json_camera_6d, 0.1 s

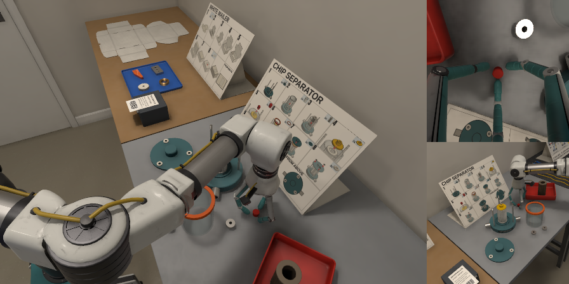R 125 206 761, 1 70 72, -38 -66 65, 34, tips 0 -24 199, 20 12 200, -20 11 199. Base. Camera 705, -1 -70 -72
{"arm": {"position": [0.125, 0.206, 0.761], "rotation": [-0.925, 0.282, -0.254, -0.380, -0.661, 0.647], "gripper": 0.034, "thumb": [0.000, -0.024, 0.199], "index": [0.020, 0.012, 0.200], "middle": [-0.020, 0.011, 0.199]}, "base": [0.000, 0.000, 0.000]}

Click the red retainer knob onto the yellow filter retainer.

{"arm": {"position": [0.125, 0.206, 0.761], "rotation": [-0.925, 0.283, -0.254, -0.380, -0.661, 0.647], "gripper": 0.032, "thumb": [0.000, -0.022, 0.199], "index": [0.018, 0.010, 0.200], "middle": [-0.019, 0.010, 0.199]}, "base": [0.000, 0.000, 0.000]}
